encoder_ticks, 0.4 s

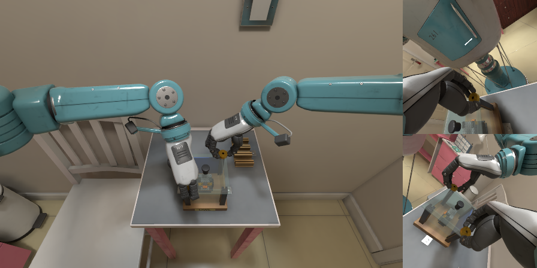R joints 103 35 -109 100 110 -41 -35, 473 -63 132, 1 -1 -100, 5 100 -1, 19, tips 15 29 124, 24 63 125, 6 63 125. L joints 92 23 -94 96 120 -79 -87, 369 41 133, 0 -1 -100, 90 43 0, 20, tips 17 -29 124, 23 -64 125, 6 -63 125. Torso joints 265. Base. Head 0 48. Camera 164 0 556, 67 0 -74, 0 -100 0
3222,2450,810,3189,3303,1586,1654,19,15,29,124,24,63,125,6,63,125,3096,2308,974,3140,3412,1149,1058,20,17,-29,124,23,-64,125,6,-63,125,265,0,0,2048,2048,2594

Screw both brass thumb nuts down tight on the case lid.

3291,2461,720,3310,2950,1686,2240,21,14,27,124,24,63,125,6,64,125,3114,2158,948,3038,3387,918,716,22,17,-27,125,23,-66,125,6,-64,125,265,0,0,2048,2049,2594
